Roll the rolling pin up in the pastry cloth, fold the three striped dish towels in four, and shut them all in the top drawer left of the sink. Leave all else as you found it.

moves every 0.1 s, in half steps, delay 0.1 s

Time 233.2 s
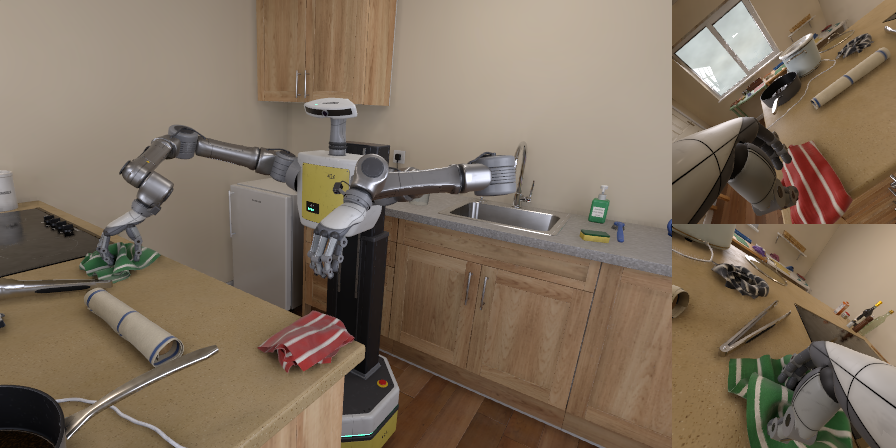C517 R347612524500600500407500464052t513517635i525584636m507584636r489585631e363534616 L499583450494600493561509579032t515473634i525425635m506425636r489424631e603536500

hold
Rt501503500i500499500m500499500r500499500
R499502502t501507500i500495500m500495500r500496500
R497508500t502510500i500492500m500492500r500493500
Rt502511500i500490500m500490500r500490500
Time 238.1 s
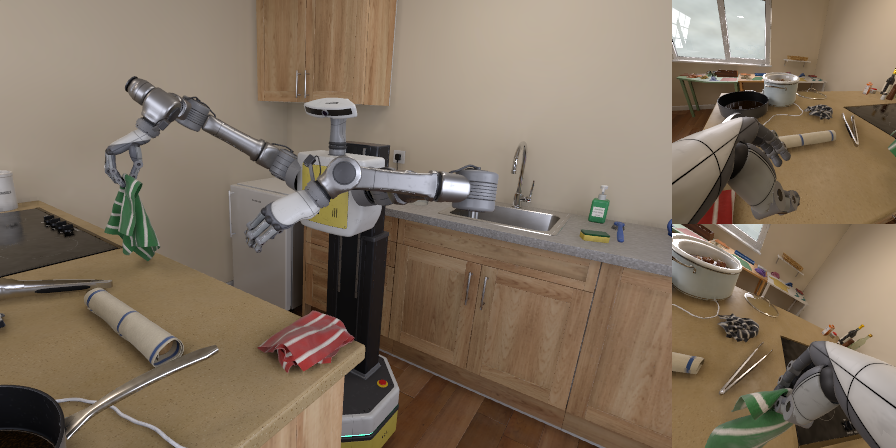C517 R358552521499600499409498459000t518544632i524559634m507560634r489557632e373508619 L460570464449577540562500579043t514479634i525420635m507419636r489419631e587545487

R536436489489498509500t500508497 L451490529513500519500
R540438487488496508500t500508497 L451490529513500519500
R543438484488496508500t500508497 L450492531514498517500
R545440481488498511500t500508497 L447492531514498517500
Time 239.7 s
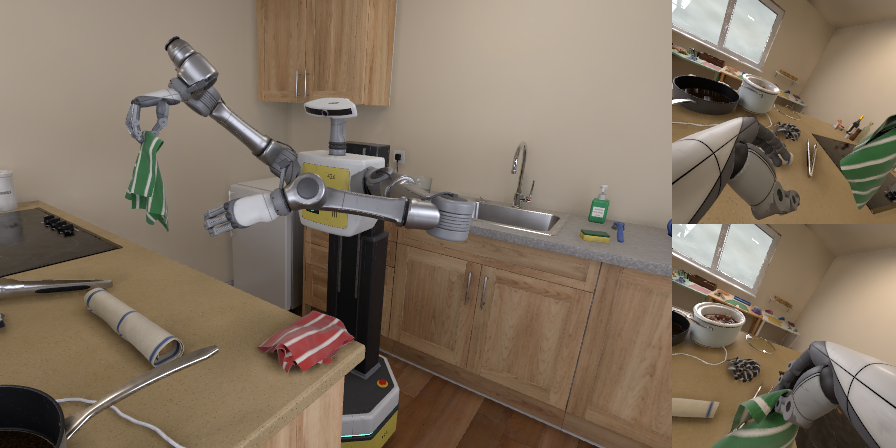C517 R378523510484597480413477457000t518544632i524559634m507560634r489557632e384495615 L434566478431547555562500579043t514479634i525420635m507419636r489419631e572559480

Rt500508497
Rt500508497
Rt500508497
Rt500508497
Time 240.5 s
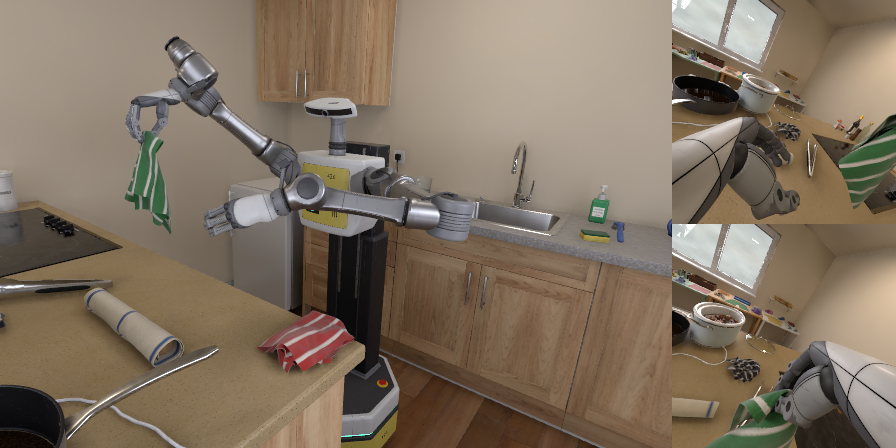C517 R378523510484597480413477457000t518544632i524559634m507560634r489557632e384495615 L434566478431547555562500579043t514479634i525420635m507419636r489419631e572559480

Rt500508497
Rt500508497
Rt500508497
Rt500508497
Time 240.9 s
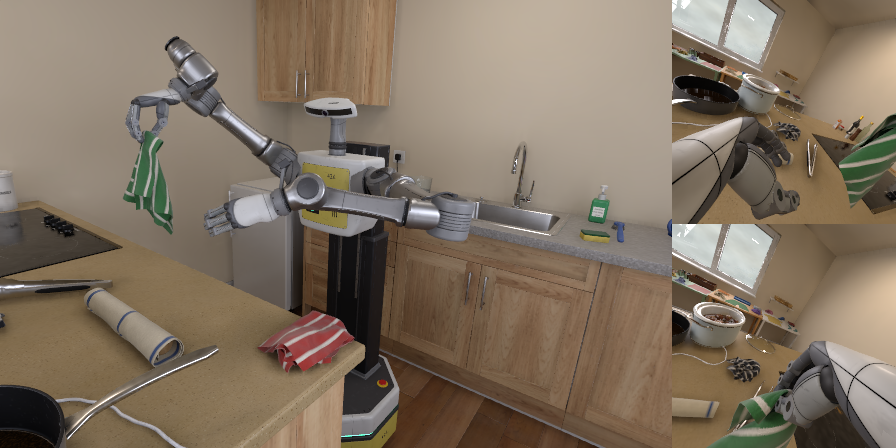C517 R378523510484597480413477457000t518544632i524559634m507560634r489557632e384495615 L434566478431547555562500579043t514479634i525420635m507419636r489419631e572559480

Rt500508497
Rt500508497
Rt500508497
Rt500508497
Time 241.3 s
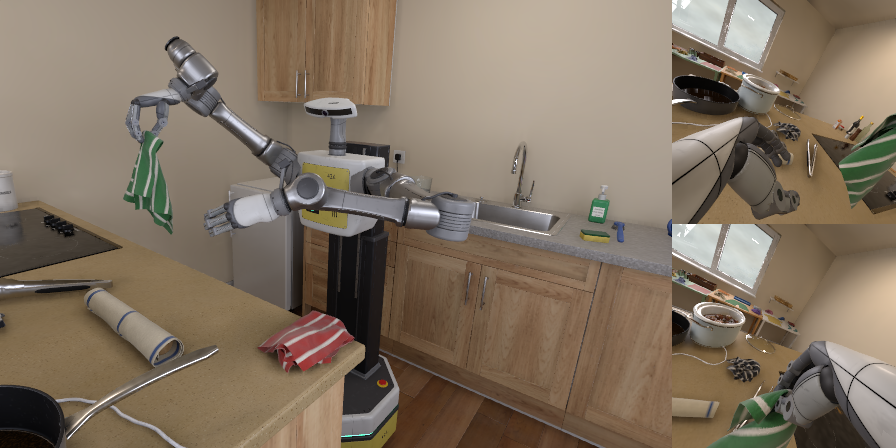C517 R378523510484597480413477457000t518544632i524559634m507560634r489557632e384495615 L434566478431547555562500579043t514479634i525420635m507419636r489419631e572559480

Rt500508497
Rt500508497
Rt500508497
Rt500508497
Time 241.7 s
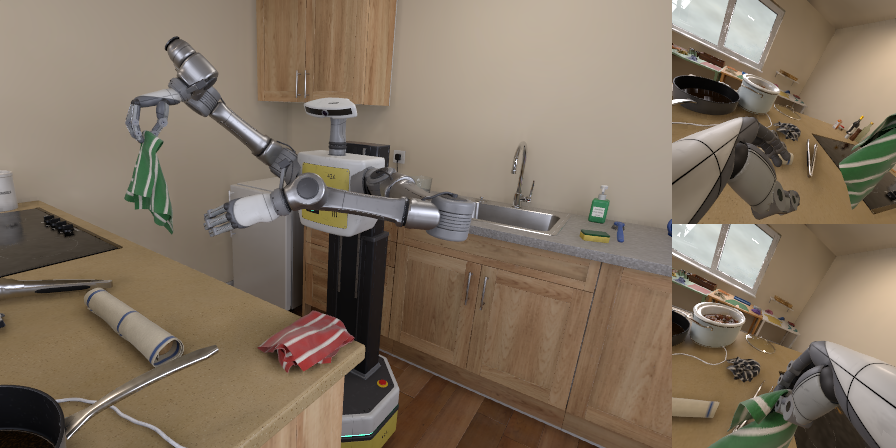C517 R378523510484597480413477457000t518544632i524559634m507560634r489557632e384495615 L434566478431547555562500579043t514479634i525420635m507419636r489419631e572559480

Rt500508497
Rt500508497
Rt500508497
Rt500508497
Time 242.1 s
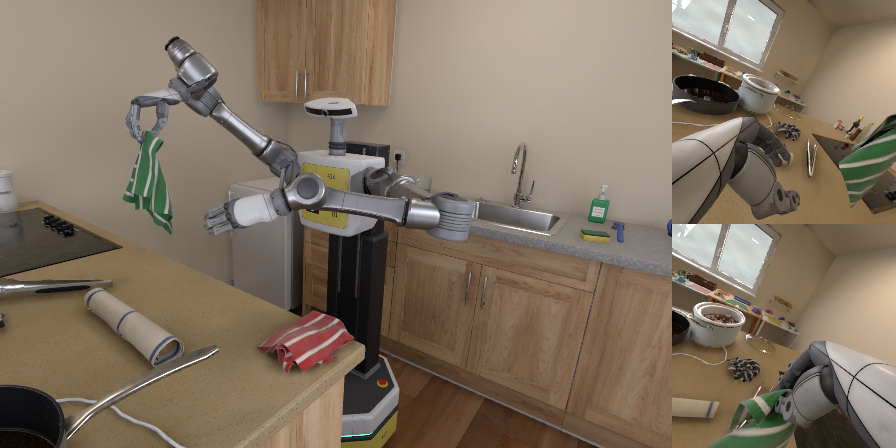C517 R378523510484597480413477457000t518544632i524559634m507560634r489557632e384495615 L434566478431547555562500579043t514479634i525420635m507419636r489419631e572559480

Rt500508497
Rt500508497
Rt500508497
Rt500508497
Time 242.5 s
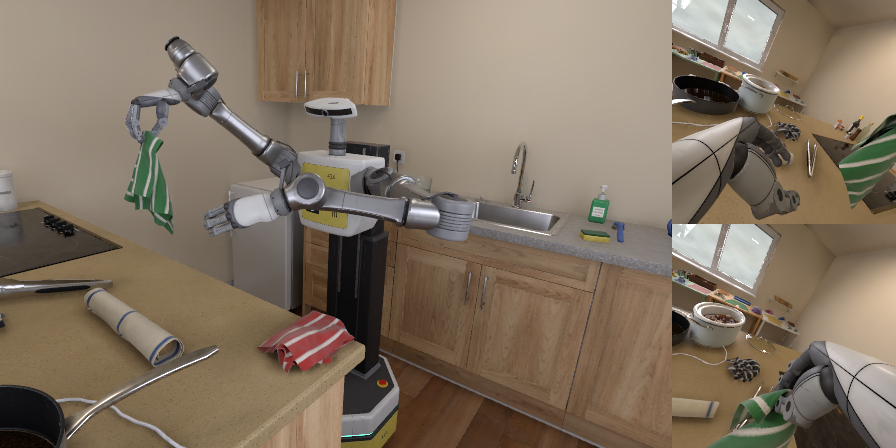C517 R378523510484597480413477457000t518544632i524559634m507560634r489557632e384495615 L434566478431547555562500579043t514479634i525420635m507419636r489419631e572559480

Rt500508497
Rt500508497
Rt500508497
Rt500508497
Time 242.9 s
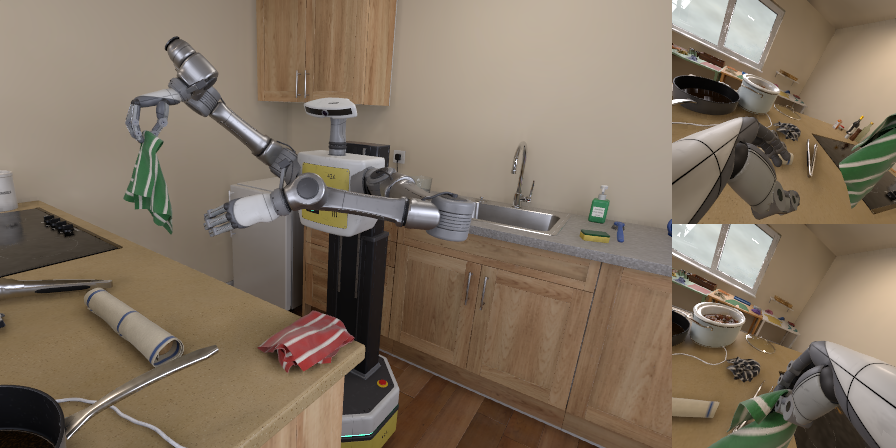C517 R378523510484597480413477457000t518544632i524559634m507560634r489557632e384495615 L434566478431547555562500579043t514479634i525420635m507419636r489419631e572559480

Rt500508497
Rt500508497
Rt500508497
Rt500508497
Rt500508497
Rt500508497
Rt500508497
Rt500508497
Rt500508497
Rt500508497
Rt500508497
Rt500508497
Rt500508497
Rt500508497
Rt500508497
Rt500508497
Rt500508497
Rt500508497
Rt500508497 L492494503500500503500
Rt500508497 L465484507503500505500
Rt500508497 L440472511505500507500
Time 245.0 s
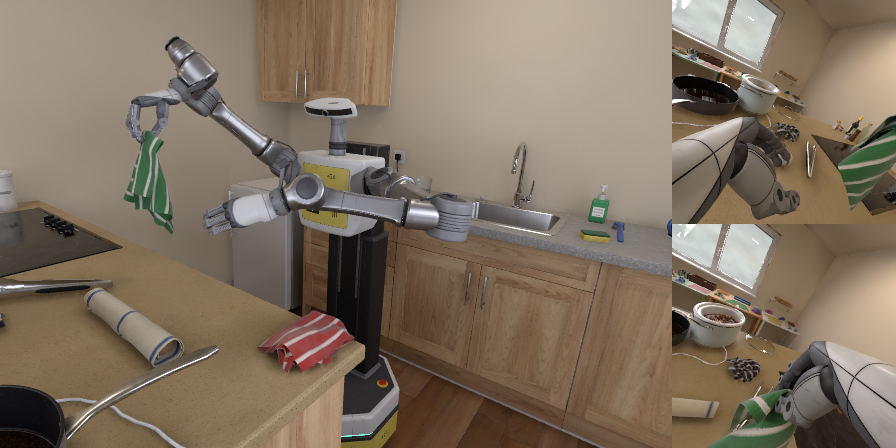C517 R378523510484597480413477457000t518544632i524559634m507560634r489557632e384495615 L432565478430546555562500579043t514479634i525420635m507419636r489419631e571560480

Rt500508497 L429468515506500508500e427516484
Rt500508497 L429468515506498511500e424518487
Rt500508497 L434472515506498511500
Rt500508497 L440474517506500511500
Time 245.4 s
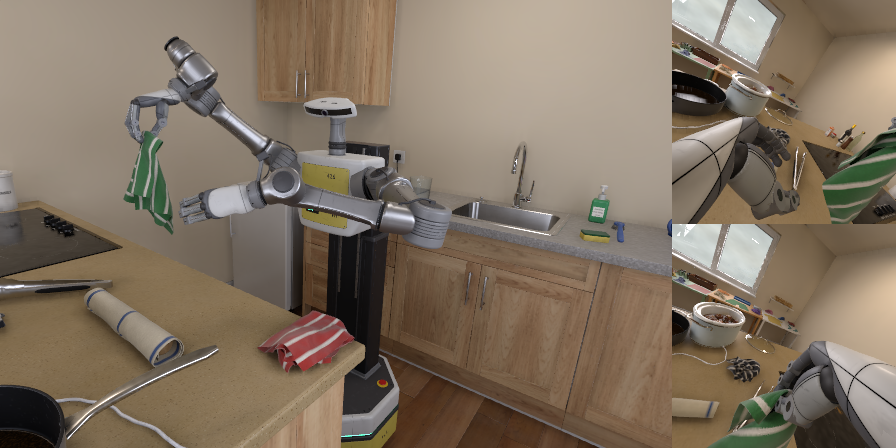C517 R378523510484597480413477457000t518544632i524559634m507560634r489557632e384495615 L417558481427539557562500579043t514479634i525420635m507419636r489419631e558563477

Rt500508497 L445478518508500509500
Rt500508497 L446482517508498509500
Rt500508497 L449484517506498508500
Rt500508497 L453488518503498508500
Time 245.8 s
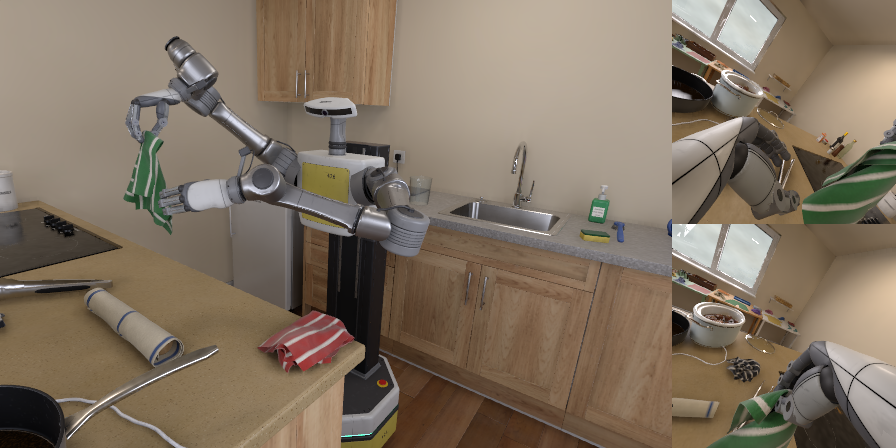C517 R378523510484597480413477457000t518544632i524559634m507560634r489557632e384495615 L405554484425531559562499579043t514479634i525420635m507419636r489419631e544568477

Rt500508497 L456488517502498507500
Rt500508497 L457488519505500507500
Rt500508497 L459488517505500507500
Rt500508497 L462492517503500505500
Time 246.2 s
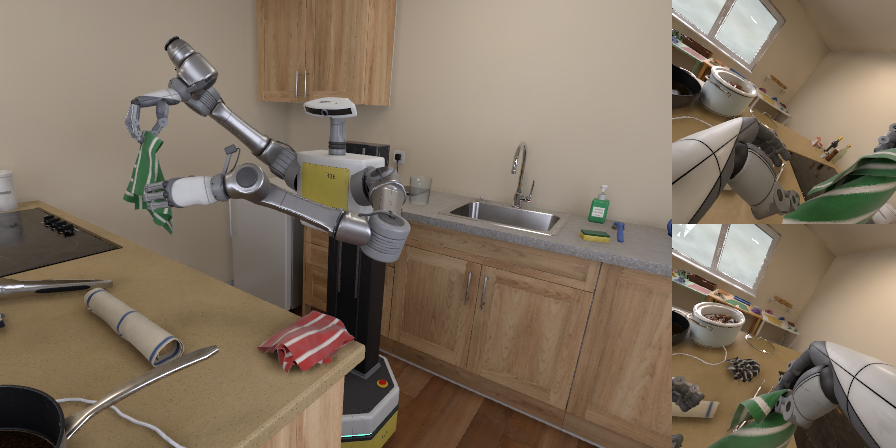C517 R378523510484597480413477457000t518544632i524559634m507560634r489557632e384495615 L395552487424525560562500579043t514479634i525420635m507419636r489419631e534572478

Rt500508497 L466494518503500505500
Rt500508497 L472496518505498507500e467516508
Rt500508497 L485498511e479512506
Rt500508497
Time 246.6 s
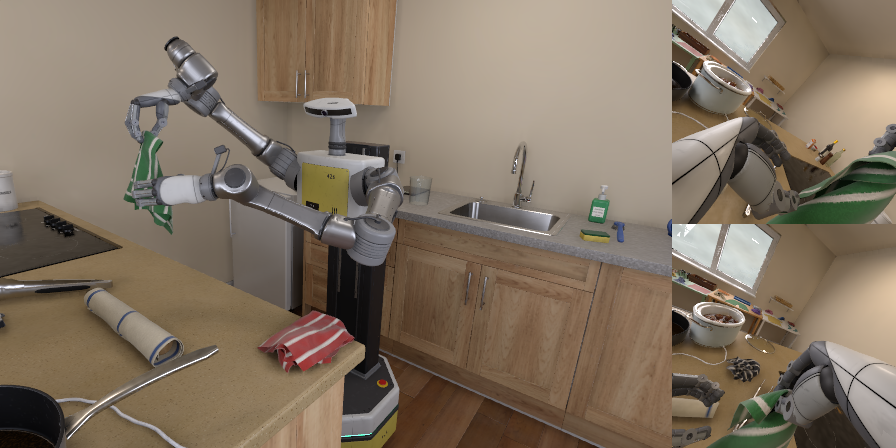C517 R378523510484597480413477457000t518544632i524559634m507560634r489557632e384495615 L388551491423521560562500579043t514479634i525420635m507419636r489419631e525575479

Rt500508497 L503498503500500500500
Rt500508497
Rt500508497
Rt500508497
Rt500508497 L502498501
Rt500508497
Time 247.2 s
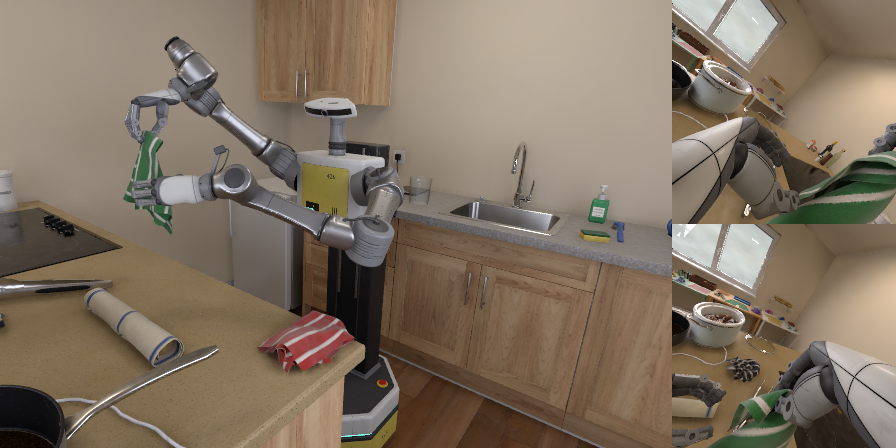C517 R378523510484597480413477457000t518544632i524559634m507560634r489557632e384495615 L388551491423521560561500579043t514479634i525420635m507419636r489419631e525576480

Rt500508497
Rt500508497
Rt500508497
Rt500508497
Rt500508497 L500500503
Rt500508497 L495504509
Rt500508497 L490508515
Rt500508497 L487508515
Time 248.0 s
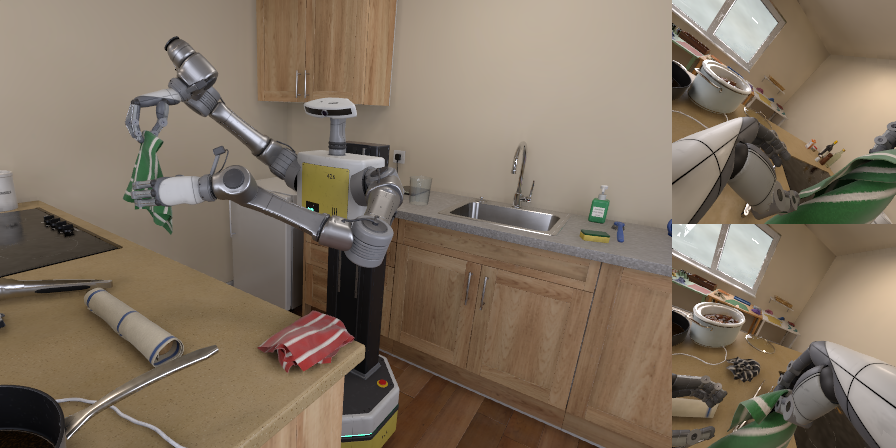C517 R378523510484597480413477457000t518544632i524559634m507560634r489557632e384495615 L387552492423521560562500579043t514479634i525420635m507419636r489419631e524576480

Rt500508497 L487506515
Rt500508497 L486504517
Rt500508497 L484500515
Rt500508497 L484498515
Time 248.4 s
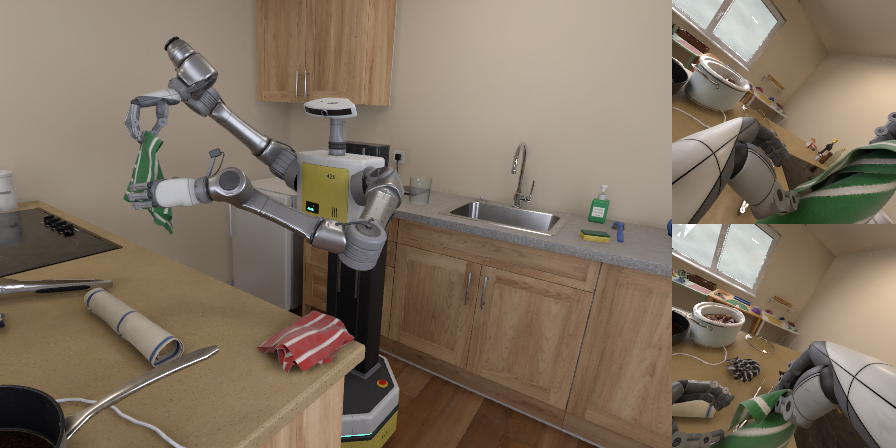C517 R378523510484597480413477457000t518544632i524559634m507560634r489557632e384495615 L383553494423521560561500579043t514479634i525420635m507419636r489419631e520579481

Rt500508497 L484498515
Rt500508497 L484498513
Rt500508497 L481498510
Rt500508497 L479498509
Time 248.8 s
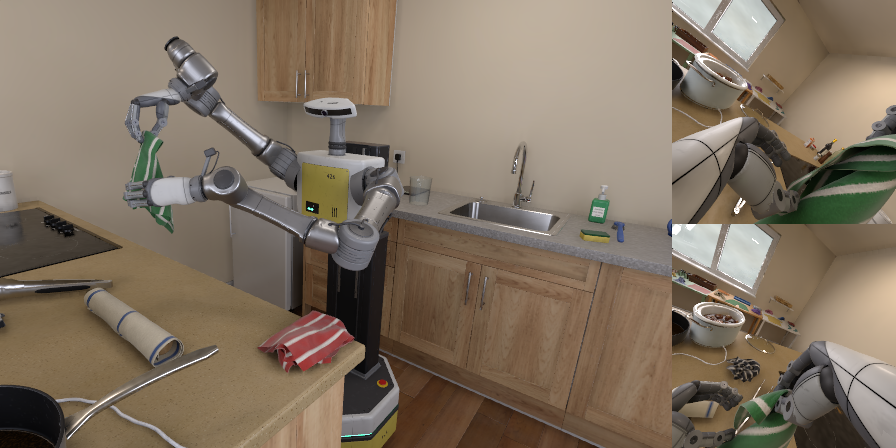C517 R378523510484597480413477457000t518544632i524559634m507560634r489557632e384495615 L379553497423521560562500579043t514479634i525420635m507419636r489419631e516580483

Rt500508497 L483496507
Rt500508497 L492496503
Rt500508497
Rt500508497 L503498503
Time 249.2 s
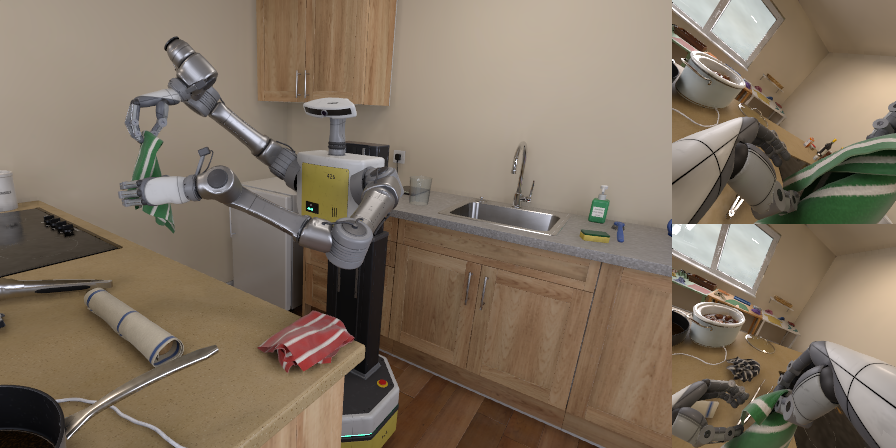C517 R378523510484597480413477457000t518544632i524559634m507560634r489557632e384495615 L376553498423521560562500579043t514479634i525420635m507419636r489419631e512579484

Rt500508497
Rt500508497
Rt500508497
Rt500508497
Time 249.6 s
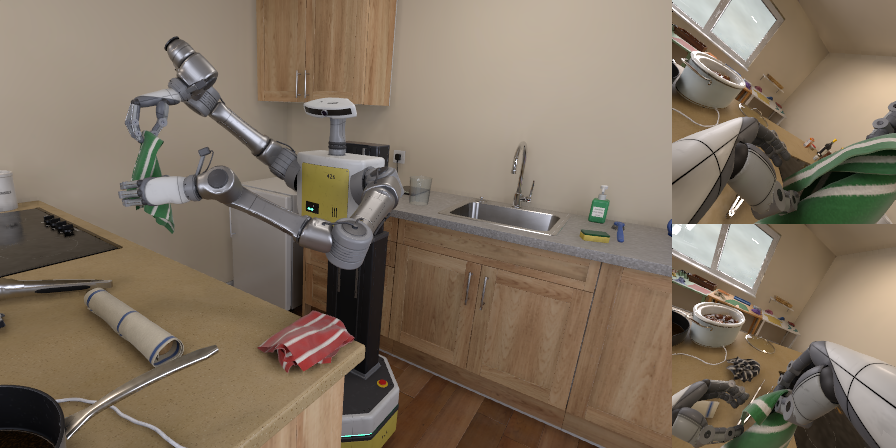C517 R378523510484597480413477457000t518544632i524559634m507560634r489557632e384495615 L376553498423521560561500579043t514479634i525420635m507419636r489419631e512580484

Rt500508497
Rt500508497
Rt500508497
Rt500508497
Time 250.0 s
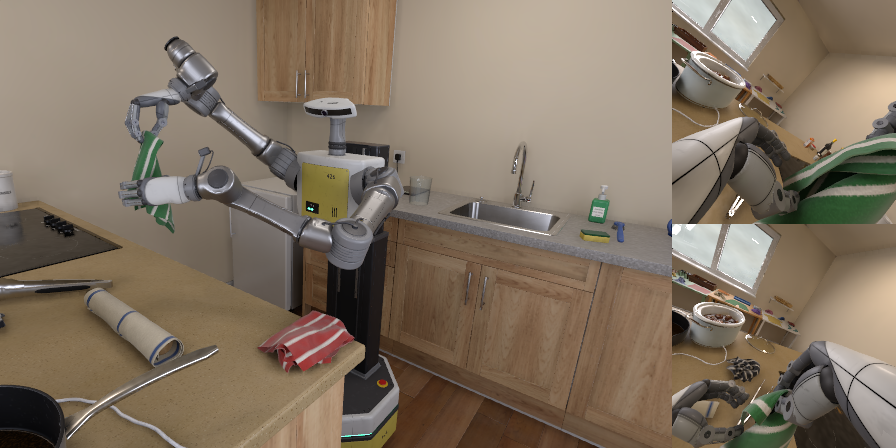C517 R378523510484597480413477457000t518544632i524559634m507560634r489557632e384495615 L376553498423521560561500579043t514479634i525420635m507419636r489419631e512580484

Rt500508497
Rt500508497
Rt500508497
Rt500508497
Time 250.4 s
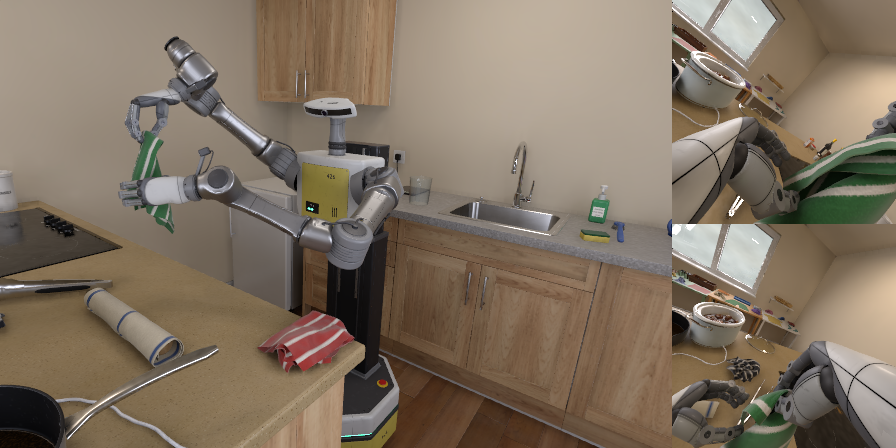C517 R378523510484597480413477457000t518544632i524559634m507560634r489557632e384495615 L376553498423521560561500579043t514479634i525420635m507419636r489419631e512580484

Rt500508497
Rt500508497
Rt500508497
Rt500508497
Rt500508497 L504498501
Rt500508497 L513498500
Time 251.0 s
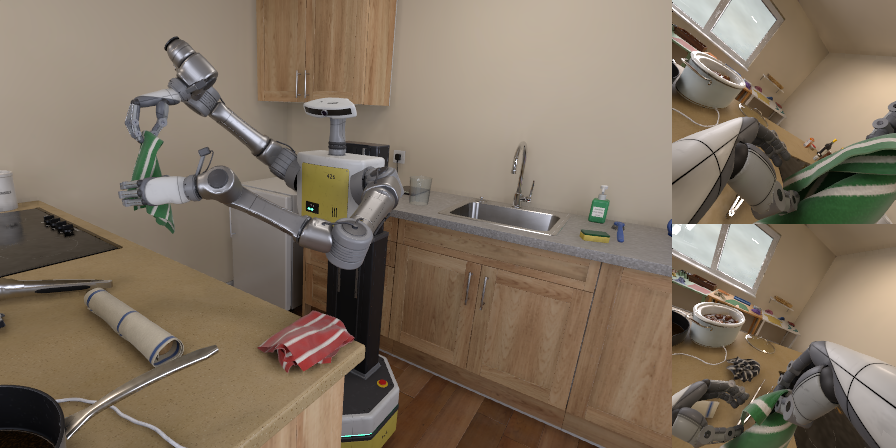C517 R378523510484597480413477457000t518544632i524559634m507560634r489557632e384495615 L376553498423521560561500579043t514479634i525420635m507419636r489419631e512580484

Rt500508497 L518498500
Rt500508497 L520498501
Rt500508497 L519498506
Rt500508497 L516498512
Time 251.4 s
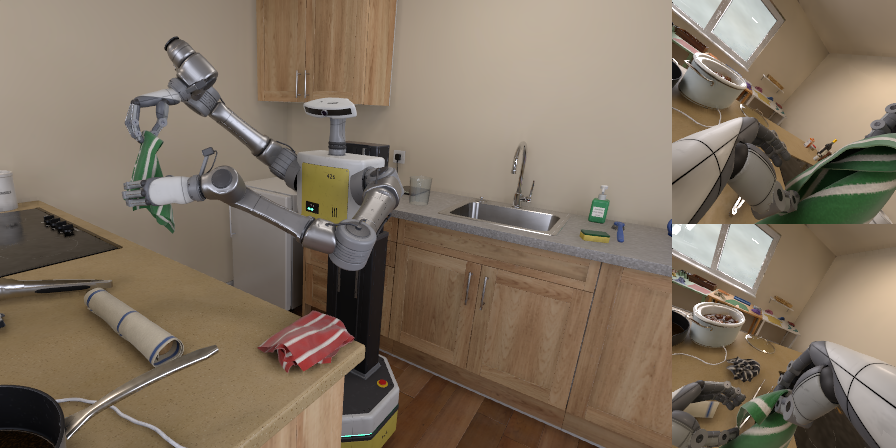C517 R378523510484597480413477457000t518544632i524559634m507560634r489557632e384495615 L379553497423521560561500579043t514479634i525420635m507419636r489419631e515580483

Rt500508497 L512498510
Rt500508497 L508498507
Rt500508497
Rt500508497
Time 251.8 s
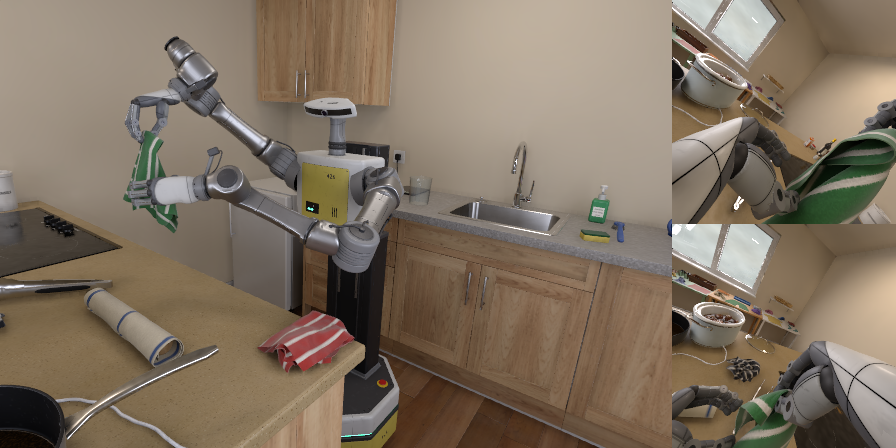C517 R378523510484597480413477457000t518544632i524559634m507560634r489557632e384495615 L381553499423521560561500579043t514479634i525420635m507419636r489419631e516581483

Rt500508497
Rt500508497
Rt500508497
Rt500508497
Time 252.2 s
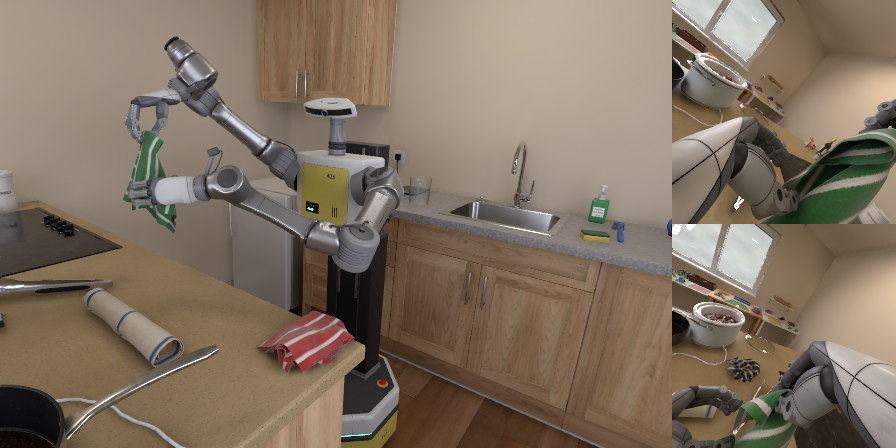C517 R378523510484597480413477457000t518544632i524559634m507560634r489557632e384495615 L381553499423521560561500579043t514479634i525420635m507419636r489419631e517581483

Rt500508497
Rt500508497
Rt500508497
Rt500508497
Rt500508497
Rt500508497 L500498503
Rt500508497 L495498509
Rt500508497 L490498512
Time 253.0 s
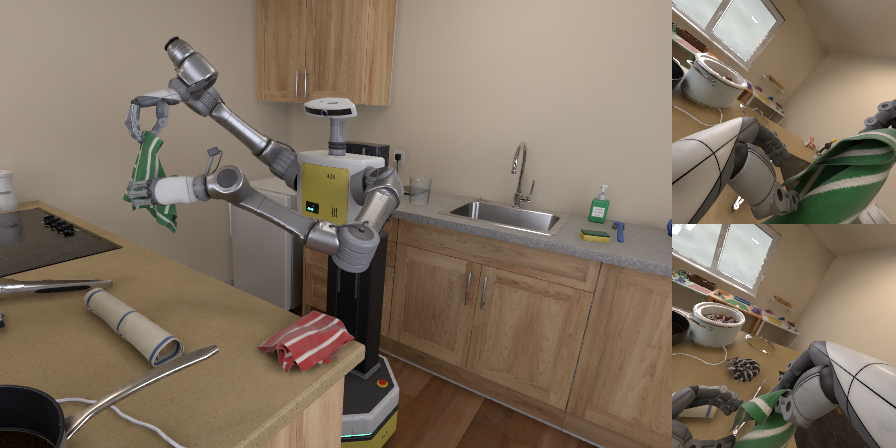C517 R378523510484597480413477457000t518544632i524559634m507560634r489557632e384495615 L381553499423521560561500579043t514479634i525420635m507419636r489419631e516581483

Rt500508497 L487498512
Rt500508497 L487498512e486496504
Rt500508497 L494498510
Rt500508497
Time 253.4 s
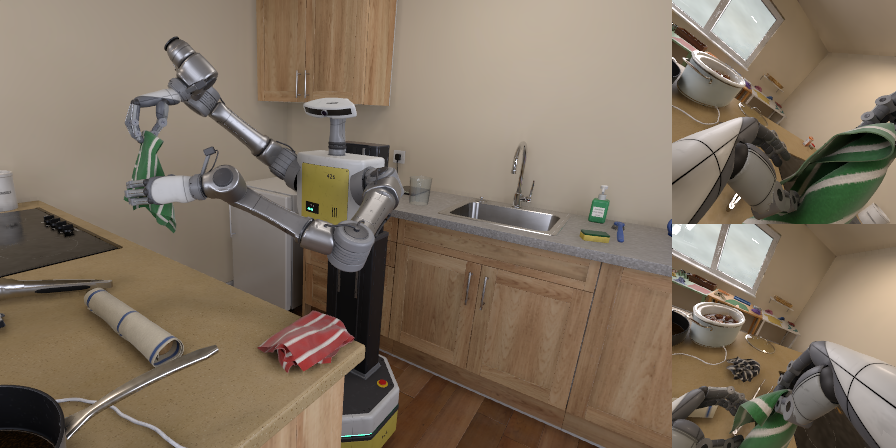C517 R378523510484597480413477457000t518544632i524559634m507560634r489557632e384495615 L378553501423521560562500579043t514479634i525420635m507419636r489419631e513581484

Rt500508497
Rt500508497
Rt500508497
Rt500508497
Rt500508497
Rt500508497 L503498500
Rt500508497
Rt500508497
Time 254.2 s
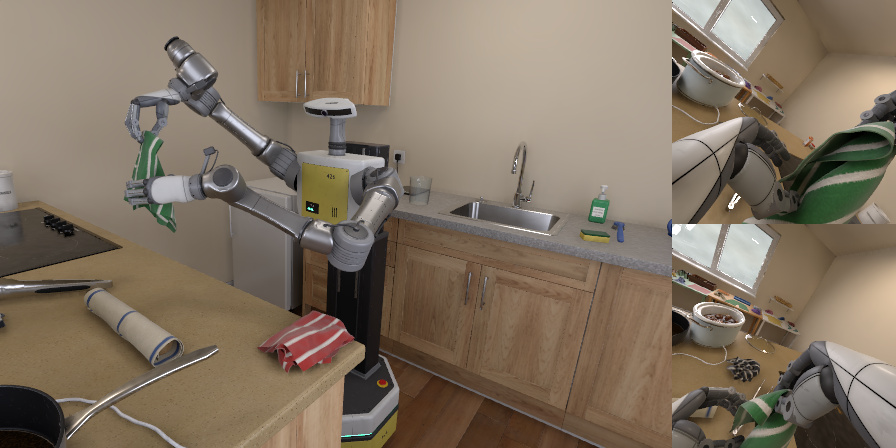C517 R378523510484597480413477457000t518544632i524559634m507560634r489557632e384495615 L378553501423521560561500579043t514479634i525420635m507419636r489419631e513581484

Rt500508497
Rt500508497 Lt500498500m500501500
Rt500508497 Lt501495500i500503500m500505500r500504500
Rt500508497 Lt501492500i500507500m500508499r500507500
Rt500508497 Lt502490500i500510500m500510499r500510500
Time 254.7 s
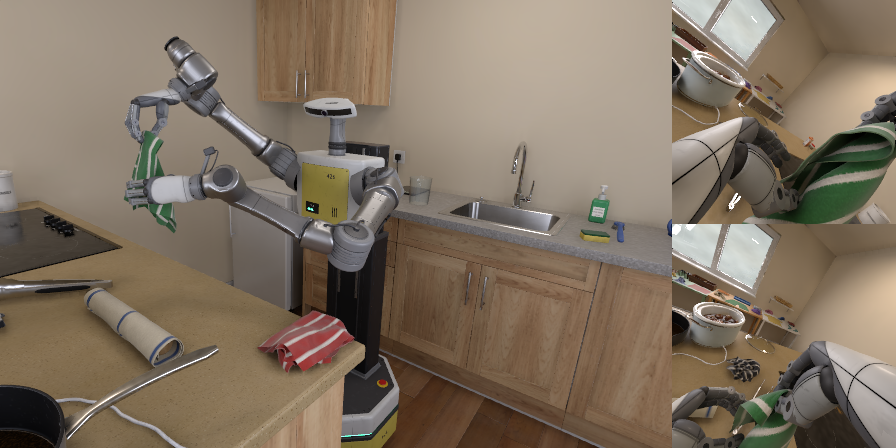C517 R378523510484597480413477457000t518544632i524559634m507560634r489557632e384495615 L378553501423521560561500579037t514475634i525421635m506422636r489422631e513581484

Rt500508497 Lt502490500i500511500m500510500r500511500
Rt500508497 Lt501497500i500505500m500504500r500505500
Rt500508497 Lt500498500i500504500m500504500r500504500
Rt500508497 Lt500499500i500501500m500501500r500504500
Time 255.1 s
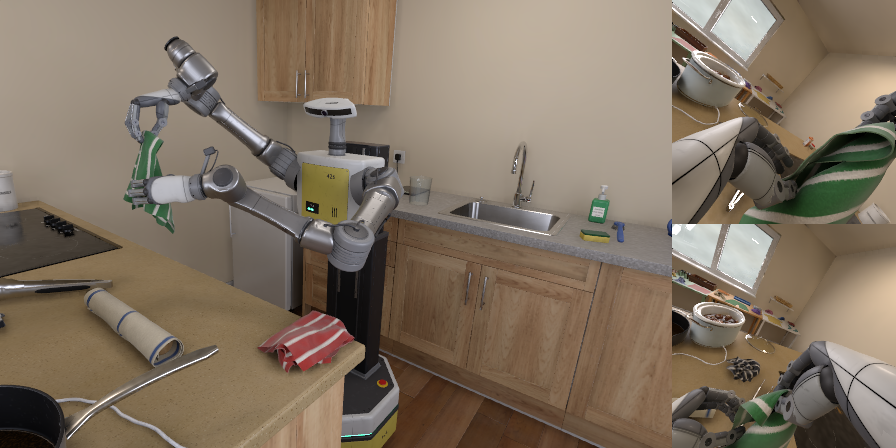C517 R378523510484597480413477457000t518544632i524559634m507560634r489557632e384495615 L378553501423521560561500579018t516466634i525432635m506432635r489432631e513581484

Rt500508497 Lt500494498i499504499m500502499r500505500
Rt500508497 Lt500498500i500502500m500501500r500501500
Rt500508497 Lt500498500i500501500r500501500
Rt500508497 Lt500494499i500503499m500502500r500502500
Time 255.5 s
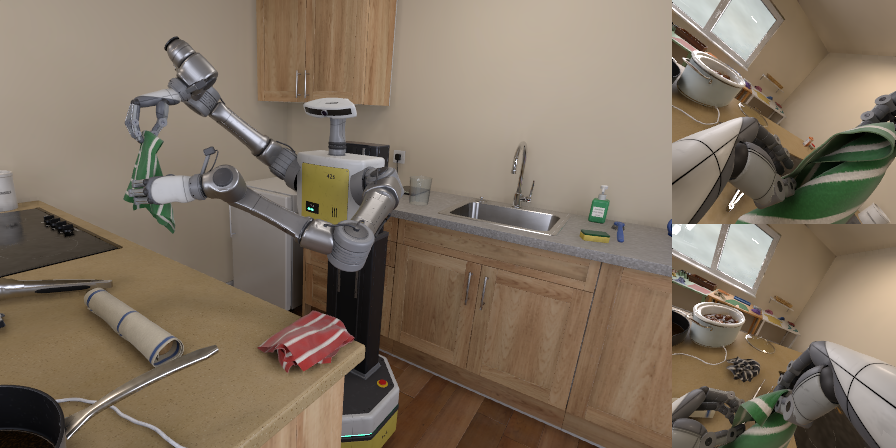C517 R378523510484597480413477457000t518544632i524559634m507560634r489557632e384495615 L378553501423521560561500579012t516463634i525435635m506434635r489436631e513581484

Rt500508497 Lt500501500i500499500m500499500r500499500
Rt500508497 Li500499501m500500501r500497500
Rt500508497 Lt499504501r500497500
Rt500508497 Lm500501500
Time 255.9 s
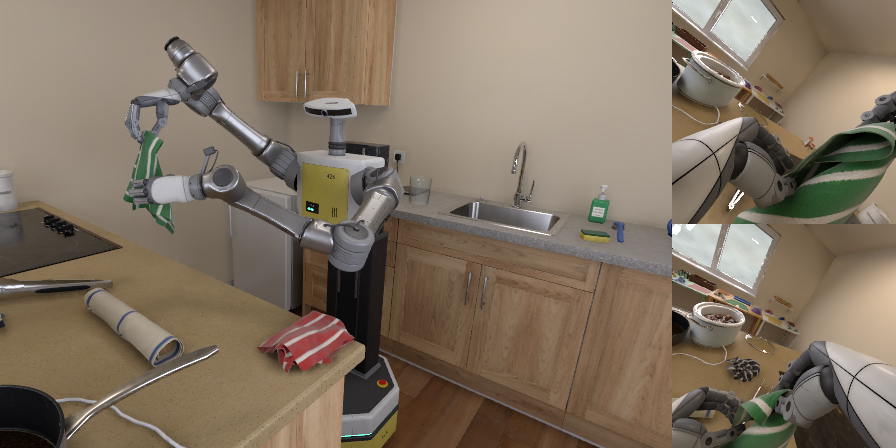C517 R378523510484597480413477457000t518544632i524559634m507560634r489557632e384495615 L378553501423521560561500579012t516463634i525435636m506434636r489435631e513581484

Rt500508497
Rt500508497
Rt500508497
Rt500508497 Lt500499500i500502500m500501500r500502500
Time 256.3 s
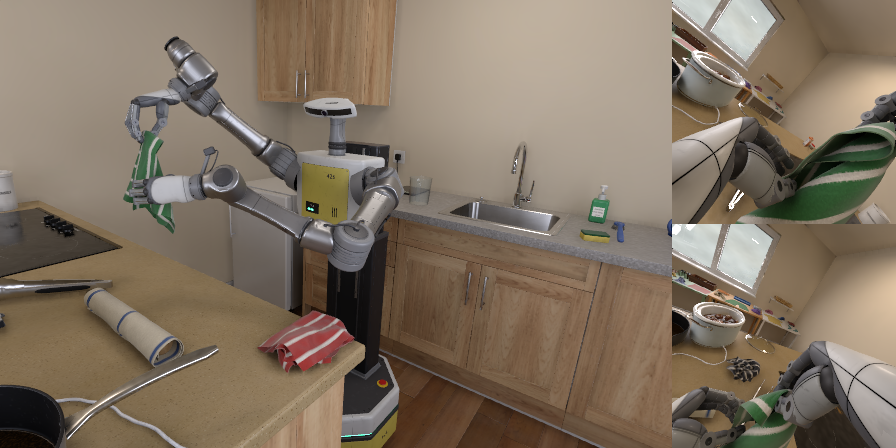C517 R378523510484597480413477457000t518544632i524559634m507560634r489557632e384495615 L378553501423521560561500579013t516464634i525435636m506435635r489434632e513581484

Rt500508497 Lt501496500i500506500m500505500r500505500
Rt500508497 Lt501495500i500506500r500506500
Rt500508497 Li500507499m500505500r500506500
Rt500508497 Lt501496500i500507499m500505500r500506500
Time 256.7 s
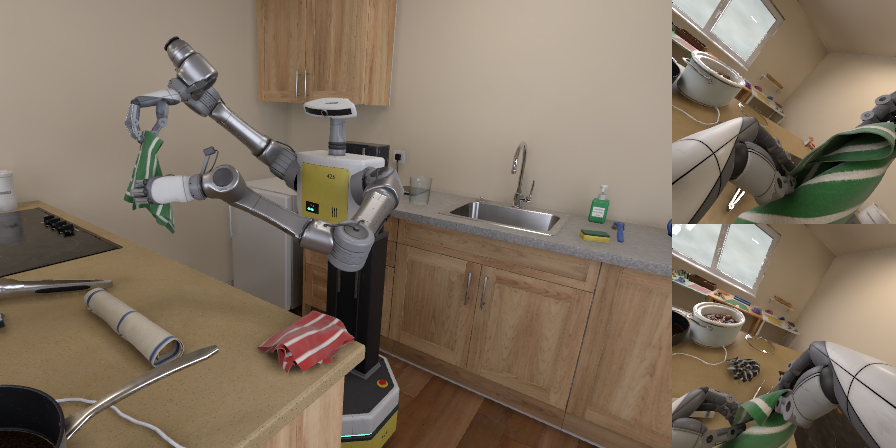C517 R378523510484597480413477457000t518544632i524559634m507560634r489557632e384495615 L378553501423521560561500579004t517460634i525440636m506440635r489440632e513581484

Rt500508497 Lt501496500i500506500m500505500r500506500
Rt500508497 Li500505500m500505500r500506500
Rt500508497 Lt501495500i499505499m500505500
Rt500508497 Lt501494500
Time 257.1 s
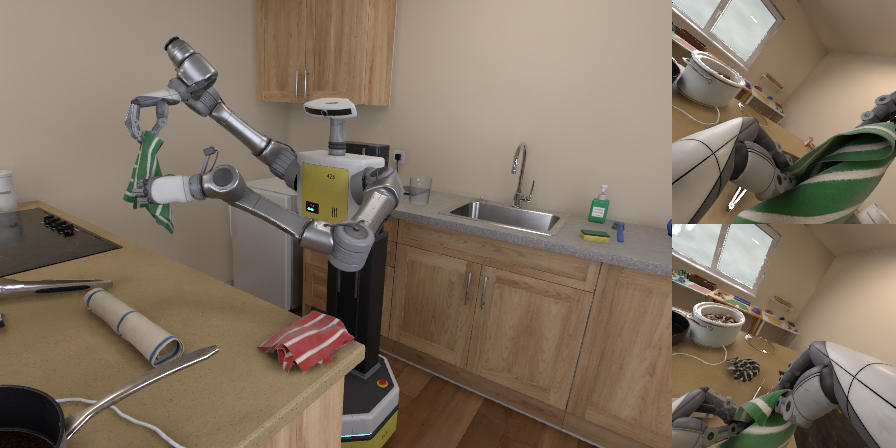C517 R378523510484597480413477457000t518544632i524559634m507560634r489557632e384495615 L378553501423521560561500579000t517459635i526445636m507445636r489447632e513581484

Rt500508497 Lt501495499m500502499
Rt500508497 Lt501489496i498507497m500505497
Rt500508497 Lt502483494i497510496m499506497
Rt500508497 Lt502481494i497511496m499507497
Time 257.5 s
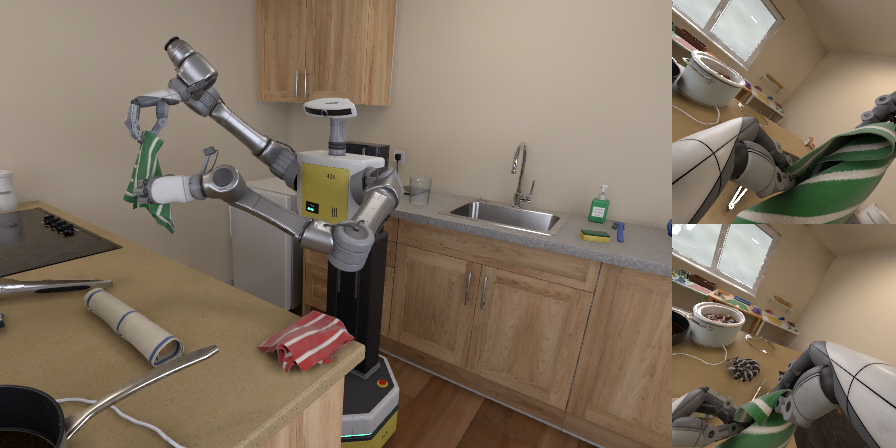C517 R378523510484597480413477457000t518544632i524559634m507560634r489557632e384495615 L378553501423521560561500579000t517458635i525446636m507446636r489448632e513581484

Rt500508497 Lt502481494
Rt500508497 Lt502482494
Rt500508497 Lt502482493
Rt500508497 Lt502482493
Rt500508497 Lt502482493
Rt500508497 Lt502481493
Rt500508497 Lt502481494
Rt500508497 Lt502481494
Rt500508497 Lt502481493
Rt500508497 Lt502481493
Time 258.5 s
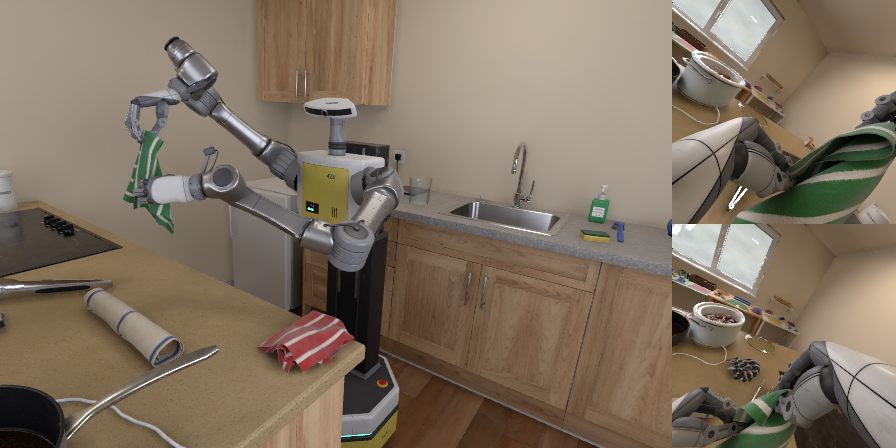C517 R378523510484597480413477457000t518544632i524559634m507560634r489557632e384495615 L378553501423521560561500579000t517458635i525447636m506448636r489448632e513581484

Rt500508497 Lt502481493
Rt500508497 Lt502481493
Rt500508497 L504496501t502481493
R503496503t500508497 L519484487494500492500t502481493
R502494501t500508497 L536466473487500484500t502481493
R504490501t500508497 L545454470484500481500t502481493
R504488501t500508497 L542454470484500478500t502481493
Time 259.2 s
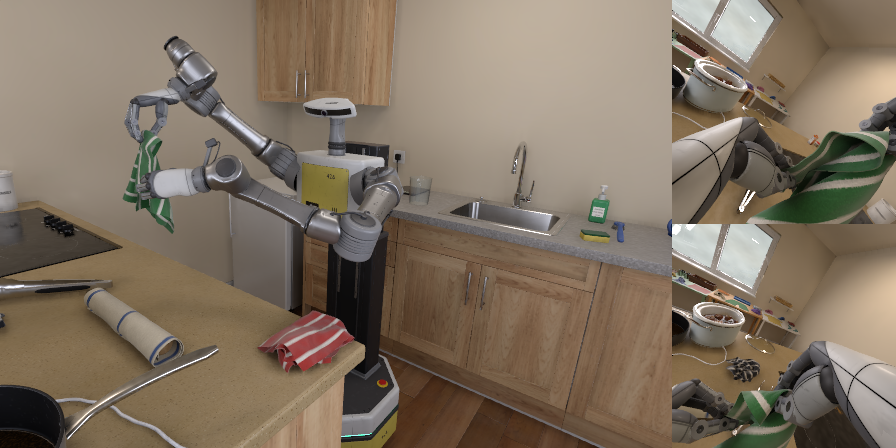C517 R378522510484597480413477457000t518544632i524559634m507560634r489557632e384495615 L383549497424530558561500579000t517458635i525447636m506448636r489448632e517573481

R502488501t500508497 L536452473483500477500t502481493
R500490503497500500500t500508497 L531450479481500479500t502481493
R500488503494498500500t500508497 L527448484478498483500t502481493e514416502
R502486504492494501500t500508497 L527446487474496488500t502481493
